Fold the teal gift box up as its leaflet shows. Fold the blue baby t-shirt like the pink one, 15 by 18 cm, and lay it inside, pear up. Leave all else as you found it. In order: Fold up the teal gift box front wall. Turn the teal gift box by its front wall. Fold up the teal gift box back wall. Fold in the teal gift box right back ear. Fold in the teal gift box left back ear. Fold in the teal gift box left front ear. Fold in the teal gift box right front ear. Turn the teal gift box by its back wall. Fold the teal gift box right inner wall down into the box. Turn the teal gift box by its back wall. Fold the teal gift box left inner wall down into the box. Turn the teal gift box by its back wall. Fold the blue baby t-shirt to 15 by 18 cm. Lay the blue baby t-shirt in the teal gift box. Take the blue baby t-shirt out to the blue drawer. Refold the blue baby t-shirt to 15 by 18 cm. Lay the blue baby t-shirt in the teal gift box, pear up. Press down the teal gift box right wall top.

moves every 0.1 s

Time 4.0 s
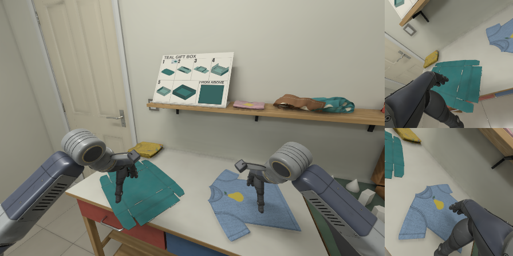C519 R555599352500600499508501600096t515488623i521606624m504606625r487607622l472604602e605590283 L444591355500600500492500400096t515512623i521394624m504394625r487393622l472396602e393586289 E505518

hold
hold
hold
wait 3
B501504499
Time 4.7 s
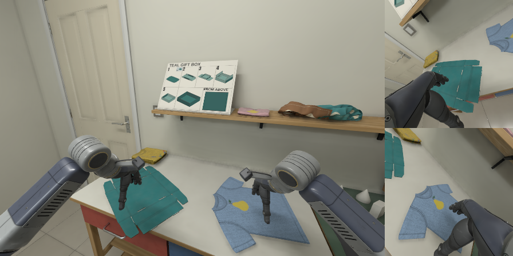C517 R557600351500600499509501600096t515488623i521606624m504606625r487607622l472604602e605590282 L446592355500600500491500400096t515512623i521394624m504394625r487393622l472396602e394587290 E506517

B502511496
L499500499 B503521493
B504530490
B505538488
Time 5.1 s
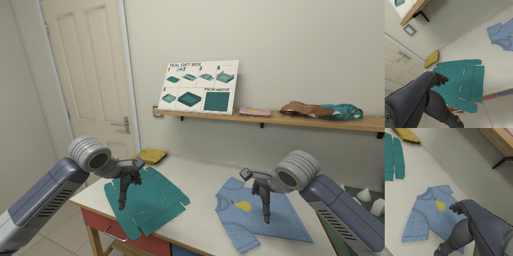C517 R557600351500600499509501600096t515488623i521606624m504606625r487607622l472604602e604590282 L446592355500600500491500400096t515512623i521394624m504394625r487393622l472396602e393587290 E506517

B506544485
B508550483
B509556481
B509561479
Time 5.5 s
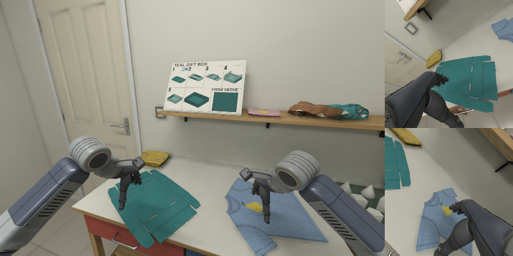C517 R557600351500600499509501600096t515488623i521606624m504606625r487607622l472604602e605590282 L446592356500600500491500400096t515512623i521394624m504394625r487393622l472396602e393587291 E506517

B510564478
B511566478
B511567477
B510568477
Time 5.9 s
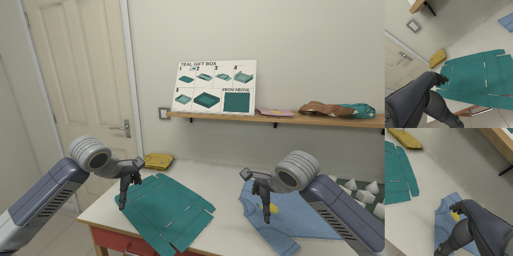C517 R557600351500600499509501600096t515488623i521606624m504606625r487607622l472604602e606590282 L446592355500600500491500400096t515512623i521394624m504394625r487393622l472396602e394587290 E506517

B510567477
B510564478
B509560480
B508556481
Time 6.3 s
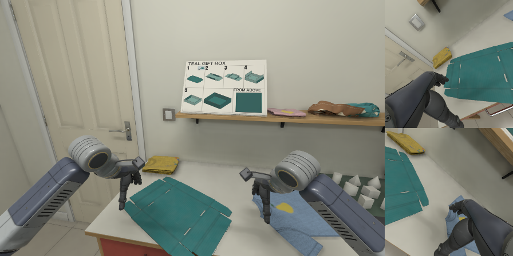C517 R557600351500600499509501600096t515488623i521606624m504606625r487607622l472604602e606590282 L447592355500600500491500400096t515512623i521394624m504394625r487393622l472396602e394587290 E506517

B508551483
B507544485
B506537487
B504529490
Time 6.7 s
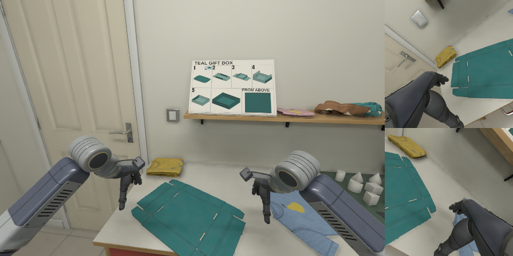C517 R557600351500600499509501600096t515488623i521606624m504606625r487607622l472604602e606590282 L447592355500600500491500400096t515512623i521394624m504394625r487393622l472396602e395587290 E506517

B503521493
B502512496
hold
hold
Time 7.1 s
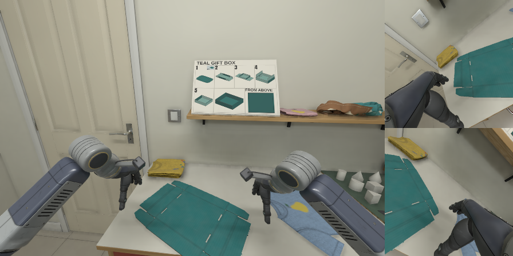C517 R558600351500600499509501600096t515488623i521606624m504606625r487607622l472604602e606590282 L447592355500600500491500400096t515512623i521394624m504394625r487393622l472396602e395587290 E506517

hold
hold
hold
hold
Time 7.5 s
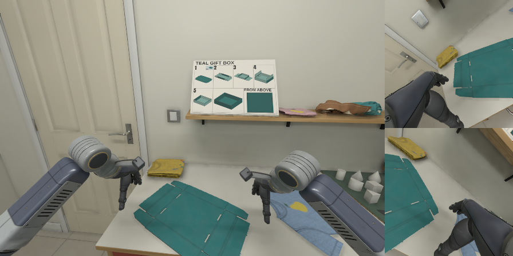C517 R557600351500600499509501600096t515488623i521606624m504606625r487607622l472604602e605590282 L446592355500600500491500400096t515512623i521394624m504394625r487393622l472396602e394587290 E506517

hold
hold
hold
E498513
E493539
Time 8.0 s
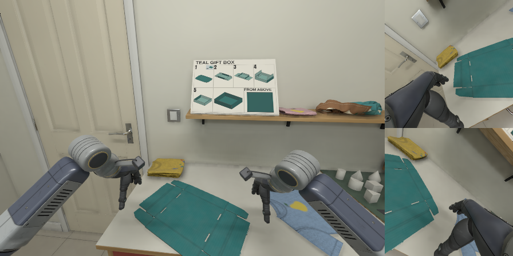C518 R557599351500600499509501600096t515488623i521606624m504606625r487607622l472604602e605590282 L446592355500600500491500400096t515512623i521394624m504394625r487393622l472396602e394586290 E506518

E486570
E482592
E481594
E485574
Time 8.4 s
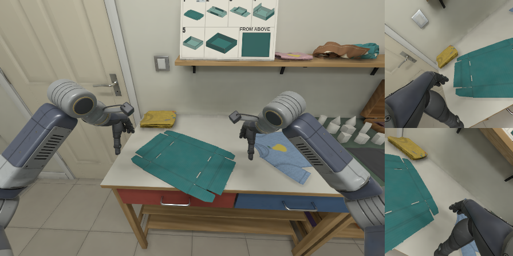C537 R549591356500600499503501600096t515488623i521606624m504606625r487607622l472604602e601582291 L438583353500600500497500400096t515512623i521394624m504394625r487393622l472396602e390578285 E502537

hold
hold
hold
hold
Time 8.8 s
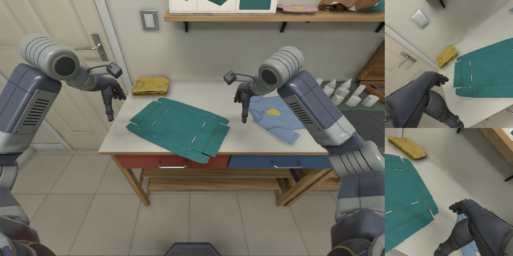C546 R545588359500600499500501600096t515488623i521606624m504606625r487607622l472604602e599578295 L434580353500600500500500400096t515512623i521394624m504394625r487393622l472396602e388575283 E500546

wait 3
Lt503498501i500498499
Lt530479502i501490496m500493499r500498499
Lt555449491i503474485m500482496r499488496l498497498
Lt554422471i505467477m500469489r497480491l494491493
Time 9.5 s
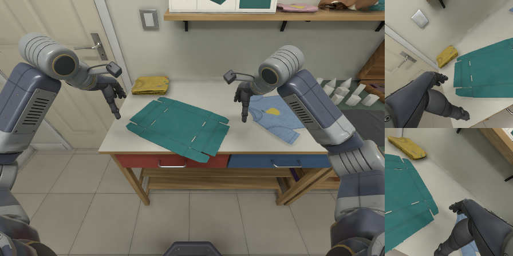C546 R545588359500600499500501600096t515488623i521606624m504606625r487607622l472604602e599578295 L434580353500600500500500400092t547492625i522384620m504385624r487389620l472395602e388575283 E500546

Lt519413454i505473478m500464480r496468480l490485487
Lt489434461i503483483m500476485r496476483l490483483
Lt480464477i501493492m500488490r498487488l494489488
Lt485484489i500496496m501495495r499496495
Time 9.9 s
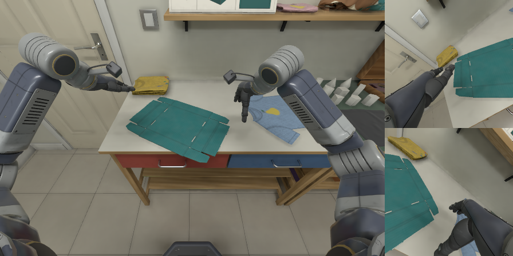C546 R545588359500600499500501600096t515488623i521606624m504606625r487607622l472604602e599578295 L434580353500600500500500400033t564402577i526359600m504350606r483358601l462380589e388575283 E500546

Lt492494496i500498497m501496496r500497496l499496495
R497501501500499500500 L503503495501501500500t495497499l499497497
R490505504500497500500 L509510488502502500500m500499499
R484508507500495500500 L513515483503503499500l499497497
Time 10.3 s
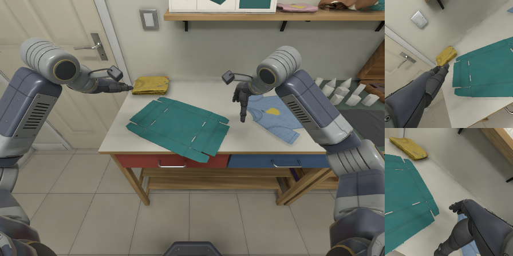C546 R543589360500600499498501600096t515488623i521606624m504606625r487607622l472604602e598579296 L436582351500600501499501400029t556396574i526357597m505347602r483355597l461378586e388577282 E500546

R482509508500494500500 L515517480504504499500
R482509508501494500500 L515518479504504500500
R481509509501494500500 L516519479504504499500
R481509510500494500500 L517519479504504499500
